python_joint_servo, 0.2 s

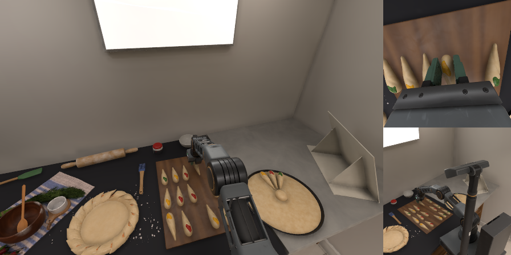R joints -6 64 54 3 40 -7, 736 78 61, 36 7 -93, 19 -98 0, 28. Torso joints 590. Base. Camera 29 159 739, 84 -8 -54, -9 -100 0
arm.servo_j([-0.106, 1.113, 0.943, 0.048, 0.706, -0.119])
arm.gripper.move(0.028)
torso.move(0.590)
base.move(0.000, 0.000, 0.000)

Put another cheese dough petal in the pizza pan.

arm.servo_j([-0.043, 1.022, 1.071, 0.035, 0.671, -0.085])
arm.gripper.move(0.026)
